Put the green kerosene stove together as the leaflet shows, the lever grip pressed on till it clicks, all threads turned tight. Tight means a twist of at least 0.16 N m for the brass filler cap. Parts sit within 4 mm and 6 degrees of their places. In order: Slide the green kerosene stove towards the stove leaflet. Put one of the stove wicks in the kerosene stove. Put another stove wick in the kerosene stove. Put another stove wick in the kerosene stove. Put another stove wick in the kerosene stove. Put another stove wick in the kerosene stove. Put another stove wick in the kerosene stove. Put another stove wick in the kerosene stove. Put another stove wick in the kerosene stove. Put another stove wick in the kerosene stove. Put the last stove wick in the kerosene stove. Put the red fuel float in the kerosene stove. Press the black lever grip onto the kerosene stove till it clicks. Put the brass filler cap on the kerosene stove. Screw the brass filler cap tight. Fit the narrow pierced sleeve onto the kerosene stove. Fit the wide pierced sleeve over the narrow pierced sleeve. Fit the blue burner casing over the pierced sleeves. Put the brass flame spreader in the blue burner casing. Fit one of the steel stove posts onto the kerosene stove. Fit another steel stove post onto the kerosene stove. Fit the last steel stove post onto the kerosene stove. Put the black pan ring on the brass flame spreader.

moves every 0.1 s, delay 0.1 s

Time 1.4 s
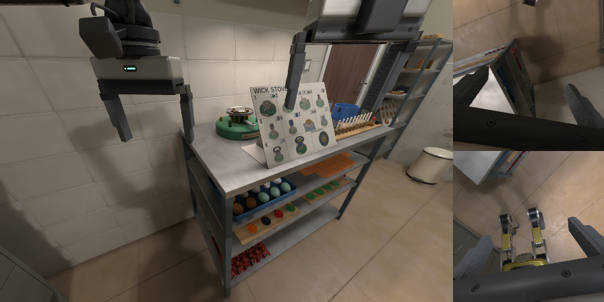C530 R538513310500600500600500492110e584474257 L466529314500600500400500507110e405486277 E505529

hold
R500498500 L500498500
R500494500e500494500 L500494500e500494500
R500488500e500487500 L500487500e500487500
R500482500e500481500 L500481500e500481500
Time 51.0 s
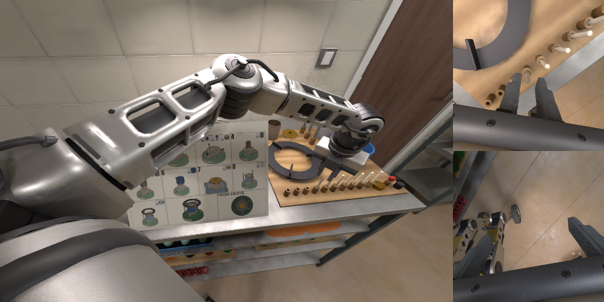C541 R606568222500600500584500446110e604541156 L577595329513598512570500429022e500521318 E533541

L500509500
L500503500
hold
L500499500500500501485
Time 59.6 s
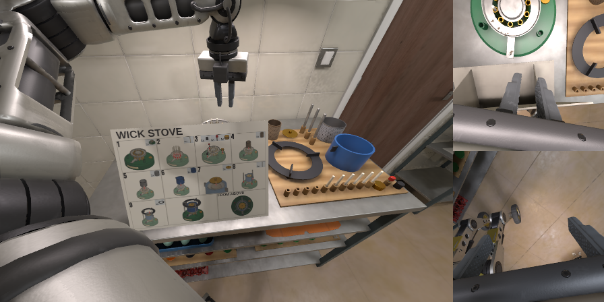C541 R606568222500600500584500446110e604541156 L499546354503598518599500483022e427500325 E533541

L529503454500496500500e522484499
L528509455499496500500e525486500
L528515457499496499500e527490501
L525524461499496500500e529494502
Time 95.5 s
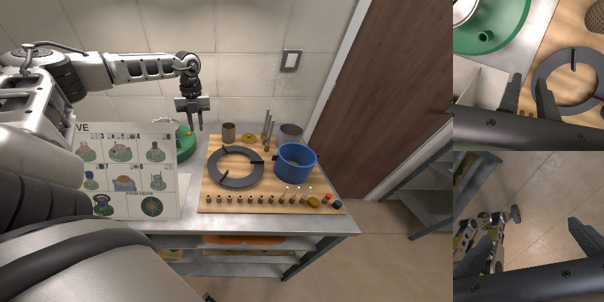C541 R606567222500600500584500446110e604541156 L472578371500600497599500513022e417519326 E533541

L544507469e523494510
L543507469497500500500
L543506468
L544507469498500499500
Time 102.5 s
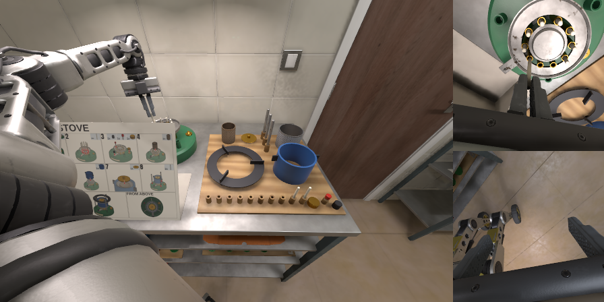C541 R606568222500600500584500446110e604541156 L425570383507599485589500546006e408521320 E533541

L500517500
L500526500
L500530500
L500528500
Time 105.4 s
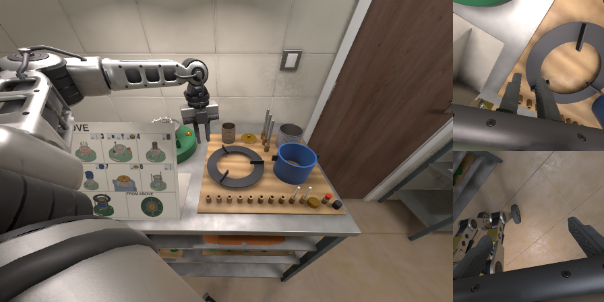C541 R606568222500600500584500446110e604541156 L480580356502600493595500531022e416520326 E533541

L549507475501503500500
L549506475501503500500
L549506476501503500500
L549506476502503500500
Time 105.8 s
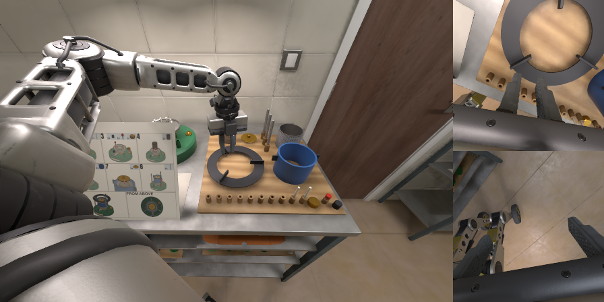C541 R606567222500600500584500446110e604541156 L501583345501600494597501526022e431517332 E533541

L549507475502503500500
L549507475501504500500e548496503
L549506476501504500500
L548506476502505500500
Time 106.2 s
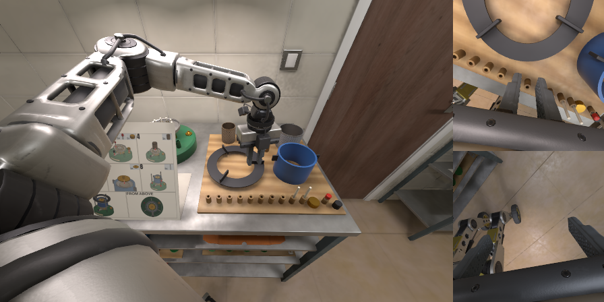C541 R606567222500600500584500446110e604541156 L522586335500600496598501521022e452516335 E533541

L548507476502505499500
L548508476502505499500
L543508479502503500500
L534508483
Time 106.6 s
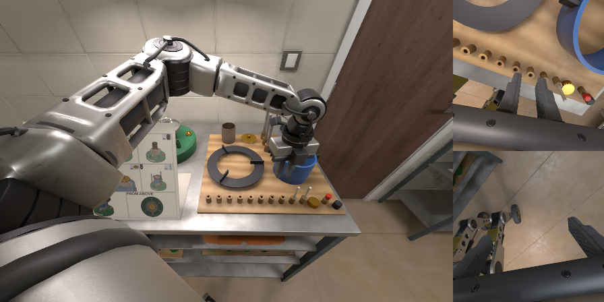C541 R606568222500600500584500446110e604541156 L543589324500600499599500514022e473517332 E533541

L521506489
L509503495
hold
hold
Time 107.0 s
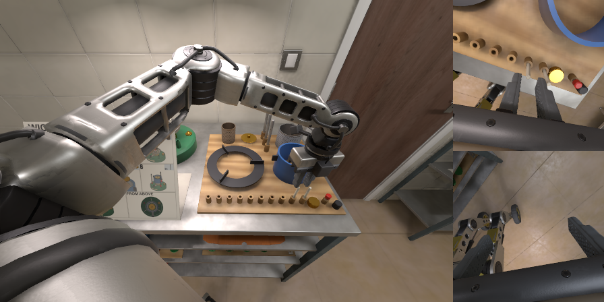C541 R606568222500600500584500446110e604541156 L553592319500600500599500513022e484519329 E533541

L499507501500501499500
L499515501
L499518500
L499514500
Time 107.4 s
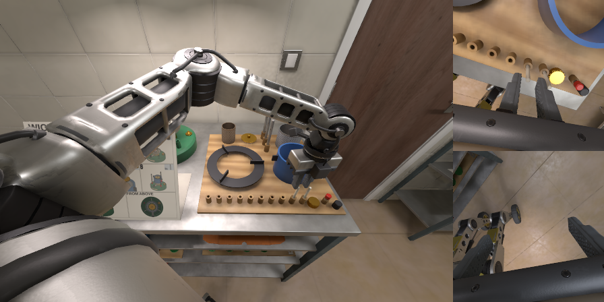C541 R606568222500600500584500446110e604541156 L553595319501600500599499512022e484521329 E533541

L500508500
hold
hold
L500500500500500500485
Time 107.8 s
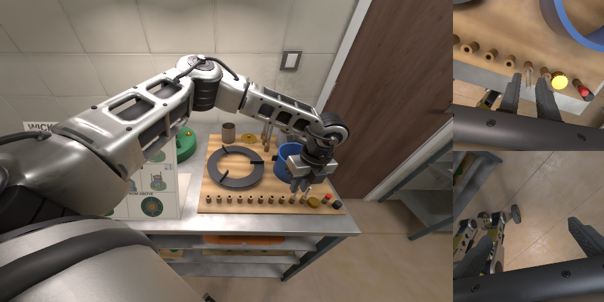C541 R606568222500600500584500446110e604541156 L553599319501600500599499512022e484523329 E533541

hold
hold
L500500500500500500497
hold
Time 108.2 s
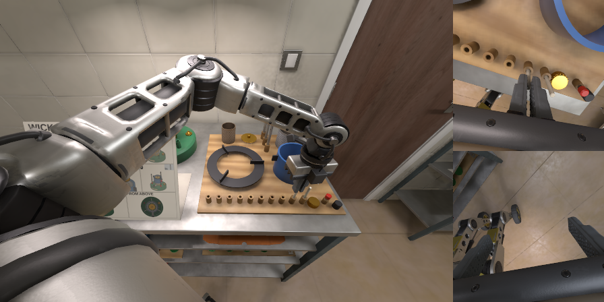C541 R606568222500600500584500446110e604541156 L553599319501600500599499512006e484523329 E533541

hold
L500498500500500500506
L500488500
L498476501
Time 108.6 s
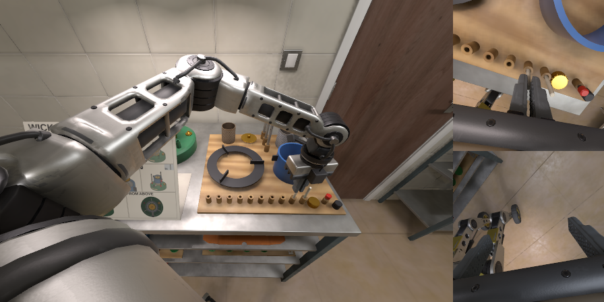C541 R606568222500600500584500446110e604541156 L553598319501600500599499512006e484523329 E533541

L491466505
L482462511
L470469518
L461479523
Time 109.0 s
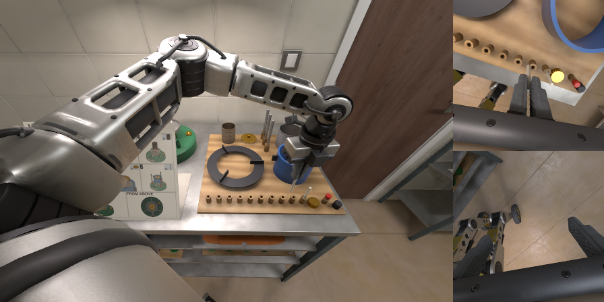C541 R606568222500600500584500446110e604541156 L548584323501600500599499512006e478516330 E533541

L456488527
L454491528e454495506
L454492527e454496503
L455492527e456497500
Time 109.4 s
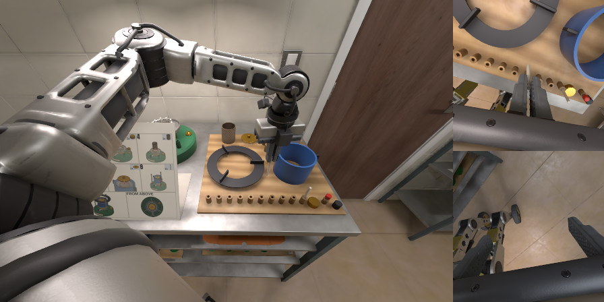C541 R606568222500600500584500446110e604541156 L529578334501600500599499512006e459513334 E533541

L454493528500500501500
L454493528
L455492527
L455492527
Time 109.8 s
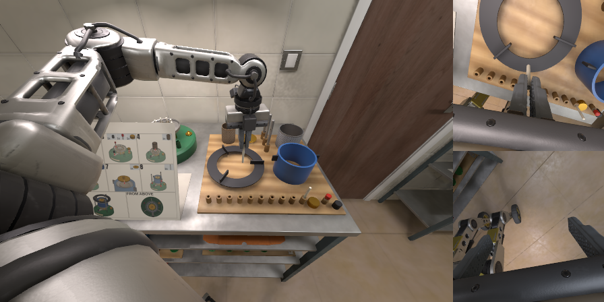C541 R606568222500600500584500446110e604541156 L509575345501600500599499512006e440513333 E533541

L454492527
L454492528
L455492528
L455492527e473504488
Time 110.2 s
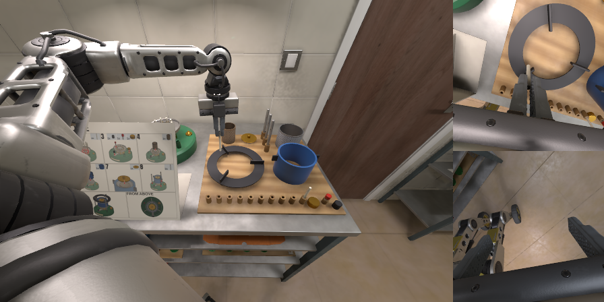C541 R606568222500600500584500446110e604541156 L490572357501600500599499512006e425515329 E533541

L455492527e478502489
L454492527
L455492528
L454493528
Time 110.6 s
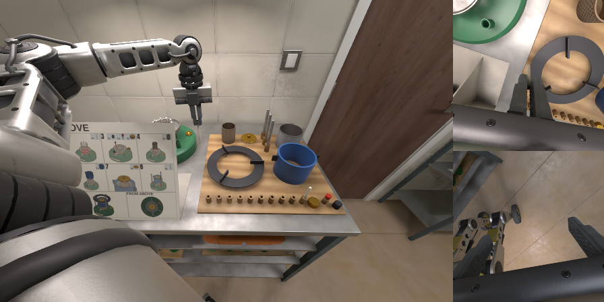C541 R606568222500600500584500446110e604541156 L470568369501600500599500512006e414517324 E533541

L454493528
L455494527
L455496527
L457499526
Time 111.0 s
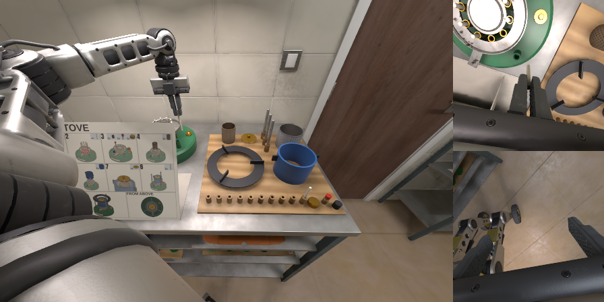C541 R606568222500600500584500446110e604541156 L450565380501600500599499512006e410519322 E533541

L465504521
L475507514
L488506508e501498500
hold
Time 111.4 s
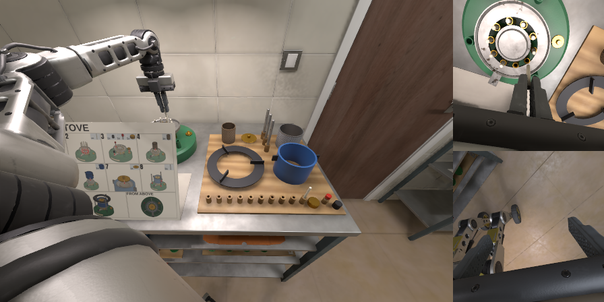C541 R606568222500600500584500446110e604541156 L437567388500600500599500512006e410520322 E533541

hold
hold
hold
hold
L500506499501499500500
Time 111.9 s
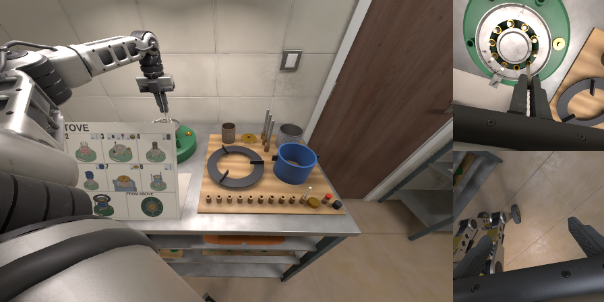C541 R606568222500600500584500446110e604541156 L437567389500600500599500512006e410519322 E533541

L499512499502499501500
L499518500
L500521500
L500528500
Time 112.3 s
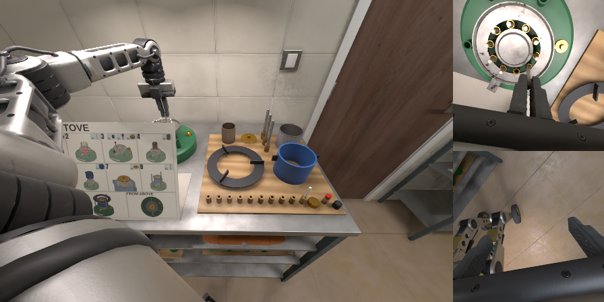C541 R606568222500600500584500446110e604541156 L437573388499600502599501513006e409521321 E533541

L500533500
L500528500
L500518500
L500508500
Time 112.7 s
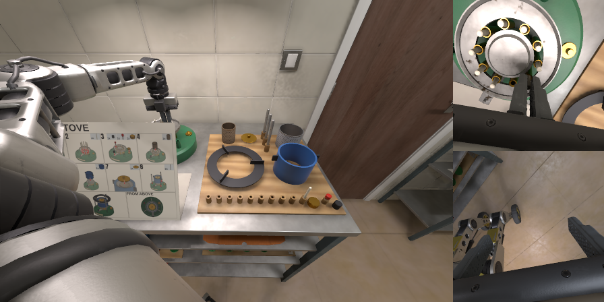C541 R606568222500600500584500446110e604541156 L437585388499600502599501513006e408524321 E533541

L500503500
hold
hold
L500500500500500500511
hold
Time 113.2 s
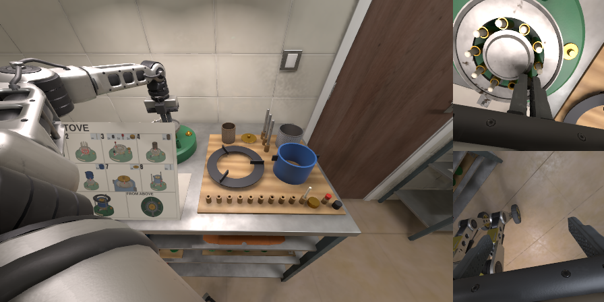C541 R606568222500600500584500446110e604541156 L437586388499600502599501513006e408525322 E533541

hold
hold
L500493500
L500482500
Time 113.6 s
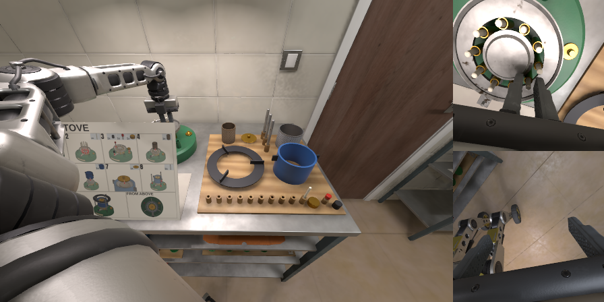C541 R606568222500600500584500446110e604541156 L437586388499600502599501513017e408525321 E533541

L509474495500501500500
L524474487499502500500
L537482480499503500500
L544494475498503500500e506493504
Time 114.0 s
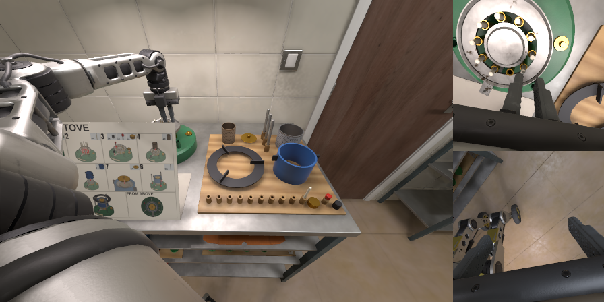C541 R606568222500600500584500446110e604541156 L441577386499600501599500512017e408523321 E533541

L547502474497504500500e509493505
L548506474497504499500
L548507473497504499505
L548506473498504500500
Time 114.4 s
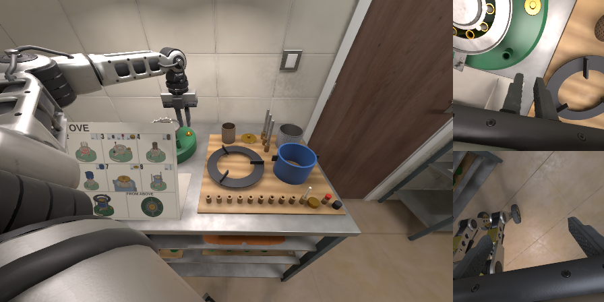C541 R606568222500600500584500446110e604541156 L461576375499600498600501506017e412520323 E533541

L548506473498504500500
L548506474497505499500
L547507474497505499500e528494512
L548506474497504499500e532493512
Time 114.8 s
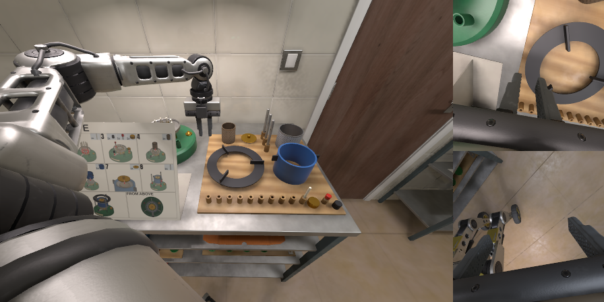C541 R606568222500600500584500446110e604541156 L481579364499600495600501500022e421519328 E533541

L547506473498504500500
L547506474498504500500
L547506474498503500500
L548506474498503499500
